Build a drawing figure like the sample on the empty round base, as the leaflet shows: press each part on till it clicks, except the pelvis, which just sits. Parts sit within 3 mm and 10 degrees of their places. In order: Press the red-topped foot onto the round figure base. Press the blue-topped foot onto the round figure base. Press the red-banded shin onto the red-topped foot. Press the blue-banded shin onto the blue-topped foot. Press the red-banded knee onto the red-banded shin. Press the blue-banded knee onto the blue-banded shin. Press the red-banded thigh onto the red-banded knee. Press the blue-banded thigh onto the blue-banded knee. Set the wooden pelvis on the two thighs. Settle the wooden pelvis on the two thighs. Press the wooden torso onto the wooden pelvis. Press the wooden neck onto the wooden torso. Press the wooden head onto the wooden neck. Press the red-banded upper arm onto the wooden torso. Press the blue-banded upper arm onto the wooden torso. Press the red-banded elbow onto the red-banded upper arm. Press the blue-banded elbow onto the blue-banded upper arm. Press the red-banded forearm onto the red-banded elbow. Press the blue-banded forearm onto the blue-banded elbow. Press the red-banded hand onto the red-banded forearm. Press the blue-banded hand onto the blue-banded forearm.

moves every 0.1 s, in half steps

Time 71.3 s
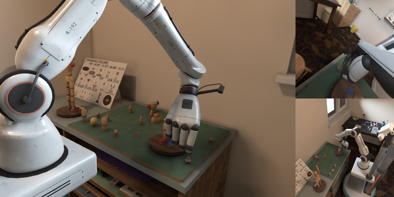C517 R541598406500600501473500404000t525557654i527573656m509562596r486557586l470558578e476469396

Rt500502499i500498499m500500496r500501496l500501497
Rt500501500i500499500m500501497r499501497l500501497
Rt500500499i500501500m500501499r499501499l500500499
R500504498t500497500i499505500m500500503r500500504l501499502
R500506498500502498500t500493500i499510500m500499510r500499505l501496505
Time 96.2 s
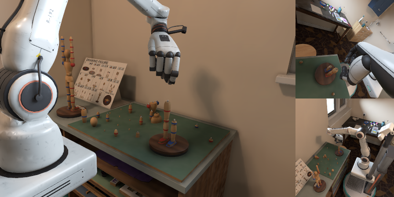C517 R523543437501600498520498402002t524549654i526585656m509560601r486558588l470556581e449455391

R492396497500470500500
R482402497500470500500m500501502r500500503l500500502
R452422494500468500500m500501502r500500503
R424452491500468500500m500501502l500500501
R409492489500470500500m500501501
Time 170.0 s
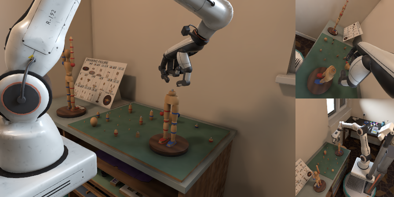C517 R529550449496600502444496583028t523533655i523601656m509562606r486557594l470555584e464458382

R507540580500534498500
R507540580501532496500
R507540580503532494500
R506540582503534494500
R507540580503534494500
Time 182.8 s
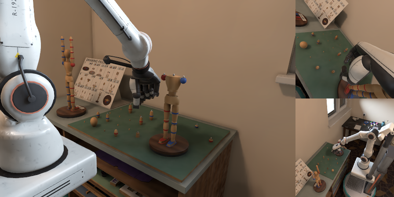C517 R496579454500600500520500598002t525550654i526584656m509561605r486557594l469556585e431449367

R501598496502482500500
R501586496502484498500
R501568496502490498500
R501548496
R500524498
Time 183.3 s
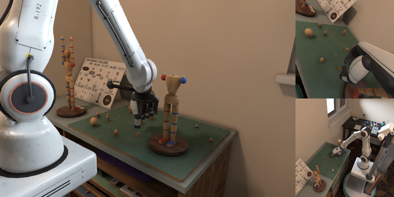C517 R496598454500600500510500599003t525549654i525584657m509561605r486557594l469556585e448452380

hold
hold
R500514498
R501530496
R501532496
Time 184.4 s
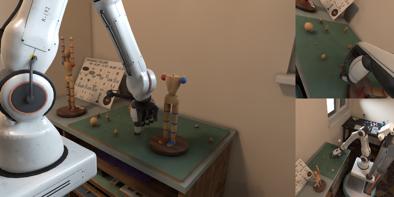C517 R497605454500600501511499599000t525551654i525583657m509561605r486557594l469556585e454455385

Ri501495500
Rt500504500i501495500
Rt500503500i500495500
Rt500503500i500495500
R498498500t500503500i500496500
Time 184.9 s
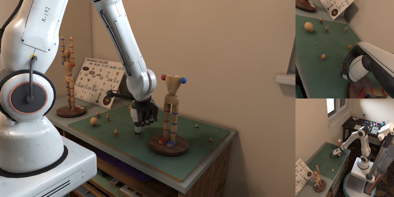C517 R497605454500600501511499599000t525556655i526577658m509561605r486557594l469556585e454455385

R498494500t500500499i500498498
R498488498t501503497i501496496m500501497r500500497l501500497
R500478498t501506496i501494496m500499495r500500496l501501496
R500470500m500500495r500500496
R500470500m500500495r500500496l501501496
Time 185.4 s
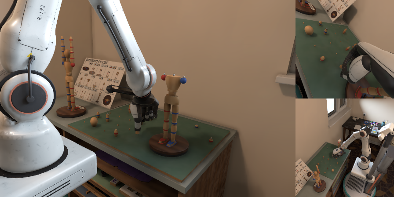C517 R496600454500600501511499599000t525556654i526576656m509561600r486557590l470557581e450453382

R500472500t500504498i500497498m500500495r500500496
R500484498t500503499i500498499m500500496r500501496l500501497
R500494498m500500496r500501496l500500497
Rm500501497l500501497
Ri500497499m500501497r499501497
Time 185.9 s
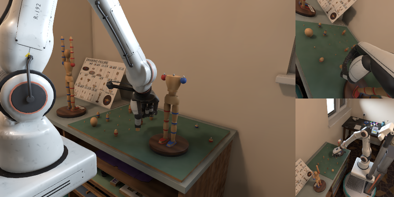C517 R496597454500600501511499599000t525556654i526576657m510562593r486558584l470558576e447452380

hold
Rr499502499
R500486500
R500464500
R500438500t501504498i501496498
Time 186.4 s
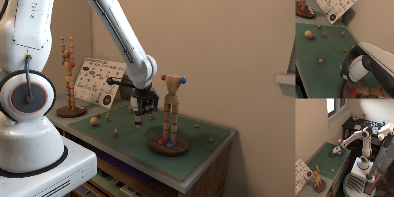C517 R496592454500600501511499599000t525556655i526576657m510563592r485559583l469559575e445452378

R500416498r500501499l500500499
R500400498500502500500t501505498i501495498m500501499r500501498
R500392500t500506497i501495497m500501498l500500498
R500392500t500507497i501494497r500501498l500501498
R500392500498502502500i501493496m500500498
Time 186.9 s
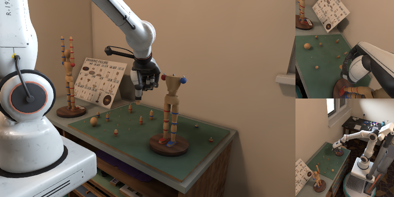C517 R496564454501600502512498599000t524556655i526576657m510564590r486561580l468559573e428449365

R504392499t501508496
R509392495r500501499
R520394489
R534400479498502502500
R552412470
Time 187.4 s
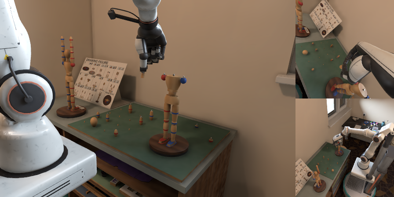C517 R502536450501600501514499599000t524556655i526576657m510563589r486561579l468560572e419450358

R569428463
R580446457
R587456452500502502500
R585472451
R578490456
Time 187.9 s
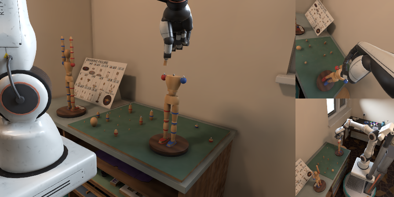C517 R523524438500600502515498599000t524556655i526576657m510563589r486561579l468560572e426450365

R558510469
R527528484
R505530497
hold
R500502500498500498500t501506497i501495497
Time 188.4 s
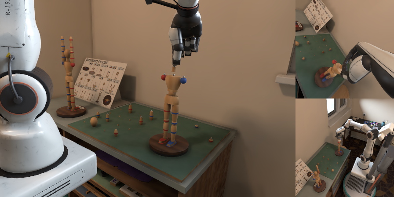C517 R528528435500600501515499599000t524556655i526576657m510563589r486561579l468560572e432449367

Rt501504498i501497498
R498500498m500500502r500499501l501499501
R498502498r500499502l501499502
R500504498504500499500m500500502
R500504500
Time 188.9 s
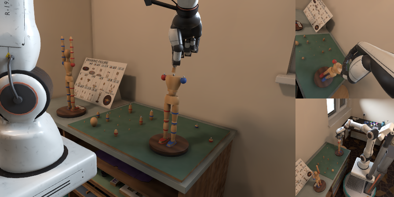C517 R529529435501600502514498599000t524556655i527576657m510563591r486560581l469559574e432449367

R498504500
R498506500
R500506498
R500506498
R498508500
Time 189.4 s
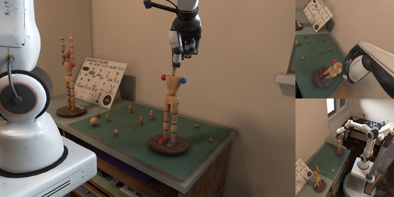C517 R529531435501600502515497599000t524556655i527576657m510563591r486560582l469559574e432449367

R498506500
hold
hold
R500504500t501505498i500495498m499499502r500499501l501499501
R500510500t502509496i501492496
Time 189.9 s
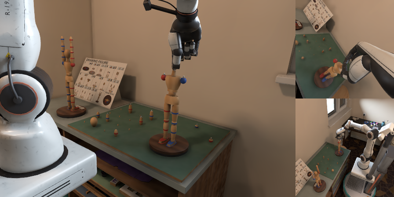C517 R528532435501600502515497599000t524556655i526576657m509563592r486560582l469558575e432449367

R500512498t502512494i502489494m499500500r499500500l501500500
R498514498t502514493i502487493m500501498r499501498l500501499
R498518498t503516491i503485491m500501497l500501498
R498522498t503519490i504483490r500501498
R500522498t503521489i504480488
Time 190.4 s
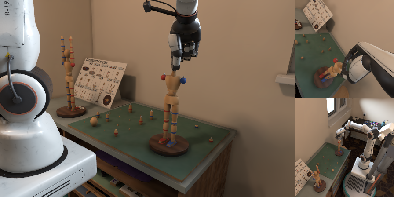C517 R529533435501600503515497599000t524556654i526576656m509563590r486561580l469559573e432449367

Rt503523487i504478486r500501499l500501499
R498520498t504525485i505476484m500501499
hold
Rt503519490i504481489
R498514498t501507497i501493497m500499500
R498508498t500499500i500501500m500499501
R500504498t500499500
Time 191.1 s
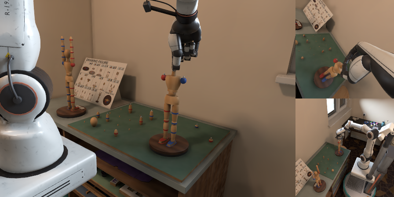C517 R528533435501600503515497599000t524556654i527576656m509564589r486561580l468560572e432450367

R500502498t500498500i500503500
R498498500t500497500i499503500
R498492500
R498474500500502500500t500492500i499508500m500498504r500499502l501498503
R491462503500504500500t500487501i498513500m500500506r500497508l500499505
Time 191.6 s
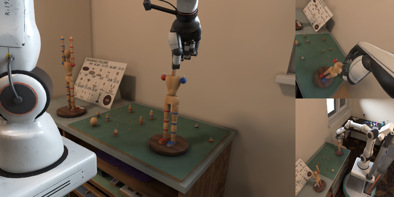C517 R528531435501600502515497599000t524551654i526581656m509563591r486561580l468559573e432450367

R463484516500512500500t499483502i498517500m500499505r500498506l501498506
R434520529500522500500t499487500i498513500m500500509r500496506l501499503
R421544535500526500500m500500508r500497505l502497505
R417556535500528500500t500498499m500500508
R417562535500528500500r500500503l501499505
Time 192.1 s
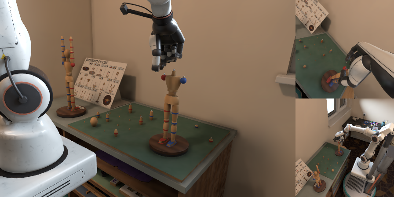C517 R512536442501600502534498594026t523534654i523599656m509562603r486556591l470555581e418451359

R419560535500528498500r500501502
R428552532502524498500r500501502
R435548528502522500500r500501502l500500501
R443544525500520500500
R449540524500516500500
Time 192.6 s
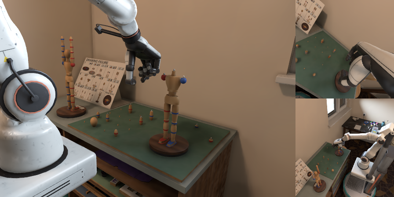C517 R494551451501600501555499583026t523534654i523599656m509562605r486557594l470555585e414453348

R454534521502514500500
R454532521502516500500
R454532521502516500500
R456534521500516500500
R456536521500516502500
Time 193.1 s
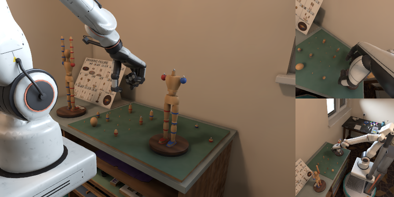C517 R481561457502600501567499574026t523534654i523599656m509562605r486557594l470555585e419452346

R454536521502516502500
R450538520502516502500
R447540526500518500500
R443546527500522500500
R432552531500524502500
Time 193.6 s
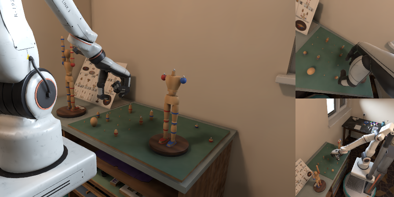C517 R467572464502600500579499561026t523534654i523599656m509562605r486557594l470555585e428450355

R425558534502526502500
R421562537502528502500
R425562536500528502500
R434564529500526502500
R450564522499520504500
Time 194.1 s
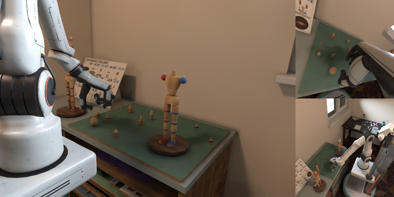C517 R448587473502600500591498541026t523534654i523599656m509562605r486557594l470555585e427451385

R474556512501512504500
R493540503501506504500
R501520496
hold
hold
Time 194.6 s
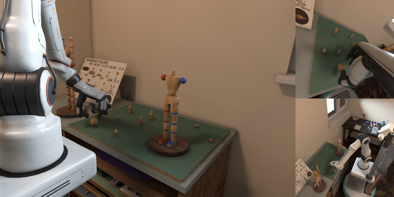C517 R442598476500600500595500532026t523534654i523599656m509562605r486557594l470555585e424454395

hold
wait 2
R504498499
hold
hold
R500514500
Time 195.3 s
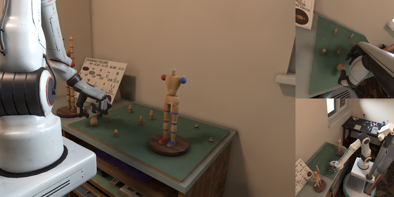C517 R443598476500600500595500533026t523534654i523599656m509562605r486557594l470555585e425454395

R498530500
R498532498
R500524498
R501514496
hold
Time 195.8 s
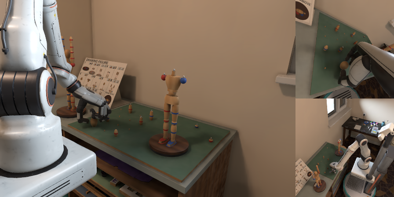C517 R442605476500600500595500532026t523534654i523599656m509562605r486557594l470555585e423457401

hold
Rt500504500i500497500
Rt501506500i501495500
hold
Rt501503500i501495500
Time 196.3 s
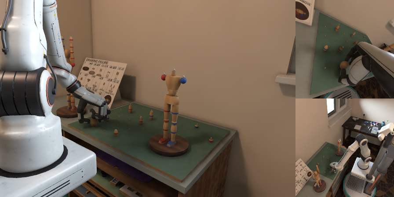C517 R442605476500600500595500533018t524539654i524595656m509562605r486557594l470555585e423457401

Rt500502500i500495500
Ri500495500
Rt500502500i500495500
Rt500499500i500499500
Rt500502499i500497498m500500497r500501497l501501497
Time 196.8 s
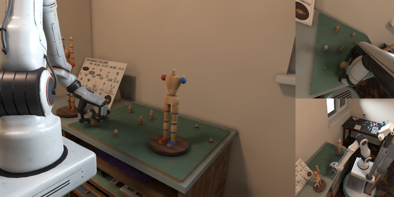C517 R442605476500600501595500533015t524540655i524591657m509562605r486557594l470555585e423457401

Rt500505498i501494497m500499495r500500496l501501496
R502498498t501506497r500500496
R502492500t501508498i501493498m500500495r500500496l501501496
R500486500m500500495r500500496
R500478498r500501496l501501497
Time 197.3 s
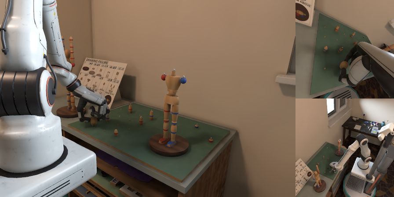C517 R442603476500600500595500533013t524541654i525589656m509561597r486557587l470557578e424456400

R502470498m500500496r500501496l500501497
R502468498m500500496r500501496l500500497
R500472498m500500496r499501496l500501497
R500484498m500501497r499501496l500501497
hold
